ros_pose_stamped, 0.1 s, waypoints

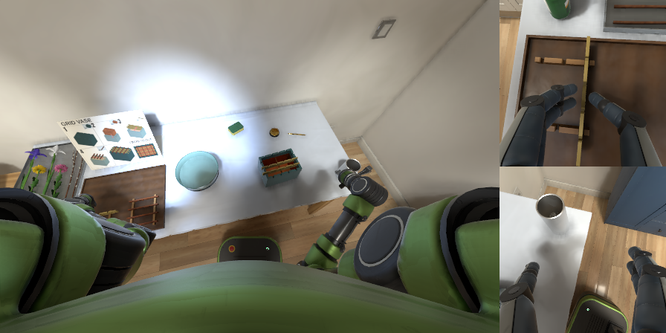R 381 -446 218, 19 -49 -85, -86 -49 9, 126, tips 0 -75 146, 12 74 147, -12 74 147. L 287 798 62, -17 40 -90, 97 21 -9, 17, tips 0 17 146, 12 -16 147, -12 -16 146. Base. Camera 97 2 909, 48 0 -88, 0 -100 0
right_pose: {position: {x: 0.3812, y: -0.4456, z: 0.2177}, orientation: {x: 0.838, y: -0.472, z: 0.213, w: 0.173}}
right_gripper: {position: 0.1261}
right_thumb: {thumb_x: 0.0000, thumb_y: -0.0749, thumb_z: 0.1456}
right_index: {index_x: 0.0115, index_y: 0.0737, index_z: 0.1467}
right_middle: {middle_x: -0.0115, middle_y: 0.0737, middle_z: 0.1467}
left_pose: {position: {x: 0.2872, y: 0.7982, z: 0.0617}, orientation: {x: -0.619, y: -0.753, z: -0.105, w: 0.199}}
left_gripper: {position: 0.0168}
left_thumb: {thumb_x: 0.0000, thumb_y: 0.0175, thumb_z: 0.1458}
left_index: {index_x: 0.0115, index_y: -0.0163, index_z: 0.1467}
left_middle: {middle_x: -0.0115, middle_y: -0.0164, middle_z: 0.1465}
base: {forward: 0.0000, left: 0.0000, turn_left: 0.000}

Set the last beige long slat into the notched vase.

right_pose: {position: {x: 0.3813, y: -0.4463, z: 0.2174}, orientation: {x: 0.839, y: -0.471, z: 0.213, w: 0.171}}
right_index: {index_x: 0.0115, index_y: 0.0736, index_z: 0.1468}
right_middle: {middle_x: -0.0115, middle_y: 0.0736, middle_z: 0.1468}
left_pose: {position: {x: 0.2880, y: 0.7966, z: 0.0435}, orientation: {x: -0.623, y: -0.748, z: -0.108, w: 0.200}}
left_gripper: {position: 0.0153}
left_thumb: {thumb_x: 0.0000, thumb_y: 0.0174, thumb_z: 0.1459}
left_index: {index_x: 0.0115, index_y: -0.0153, index_z: 0.1467}
left_middle: {middle_x: -0.0115, middle_y: -0.0159, middle_z: 0.1464}
base: {forward: 0.0001, left: -0.0002, turn_left: 0.000}
